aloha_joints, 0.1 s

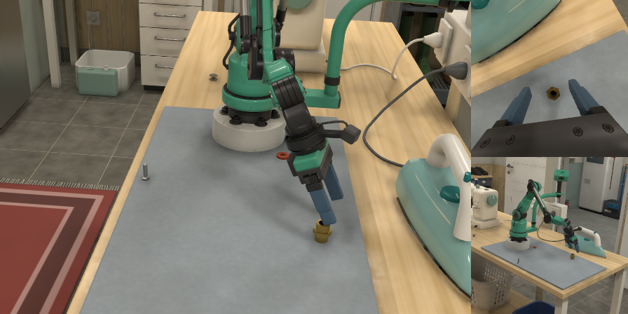R joints -10 28 141 25 80 111, 332 132 65, 10 43 -90, 97 -24 0, 58. Camera 1073 15 535, -88 -3 -48, -6 100 5
[-0.170, 0.485, 2.466, 0.429, 1.394, 1.943, 0.76]

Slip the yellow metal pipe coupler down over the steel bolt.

[-0.120, 0.577, 2.548, 0.437, 1.447, 1.832, 0.55]
